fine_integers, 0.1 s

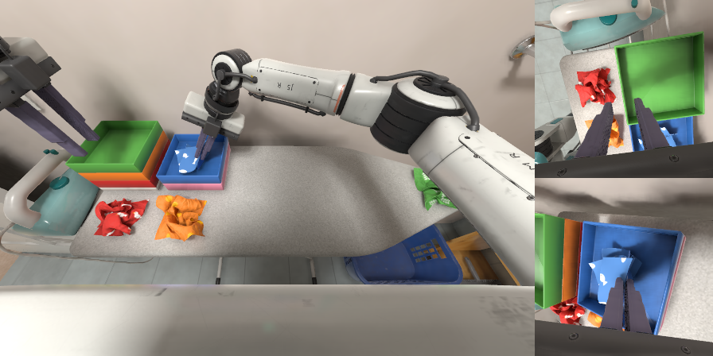R 494 192 965, 0 50 -87, 0 -87 -50, 4. L 420 390 1078, 0 0 -100, 100 -1 0, 36. Base. Head 0 55. Camera 142 0 1344, 57 0 -82, 0 -100 0
49378,19154,96491,-26207,-67,-9,394,41994,38989,107763,-22269,-22139,-5,3560,0,0,0,8,9587

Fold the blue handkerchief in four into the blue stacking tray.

49350,18089,95851,-26389,-77,-11,15,41994,38995,107759,-22267,-22136,-7,3560,-13,7,0,-6,9576
